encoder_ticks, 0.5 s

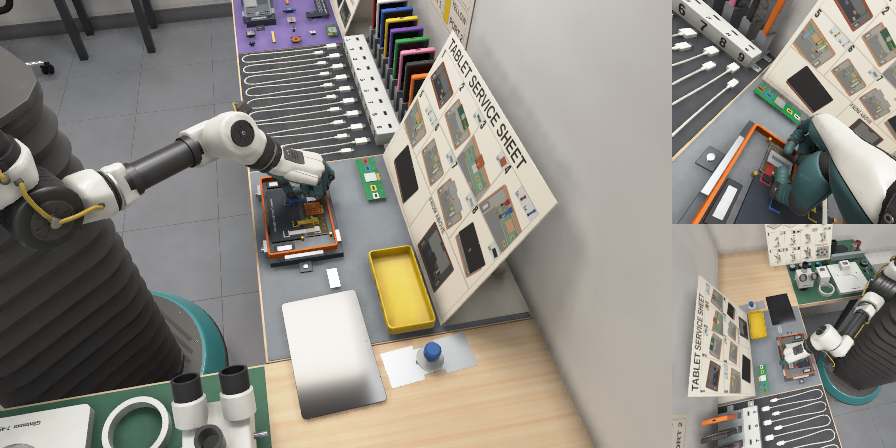R joints -1 6 83 -28 -51 53, 437 -340 788, 8 -6 -99, 77 -63 10, 8, tips 17 31 106, 18 64 108, 7 43 74, -10 40 66, -21 39 59. Torso joints 449. Base. Camera -60 -851 1541, 48 43 -77, 65 -76 -2
2031,2112,2996,1735,1470,2648,8,17,31,106,18,64,108,7,43,74,-10,40,66,-21,39,59,449,0,0,2048

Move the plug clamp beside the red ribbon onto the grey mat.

2030,2109,2971,1714,1496,2668,2,17,35,107,18,59,108,7,43,74,-10,40,66,-21,40,59,449,0,0,2048
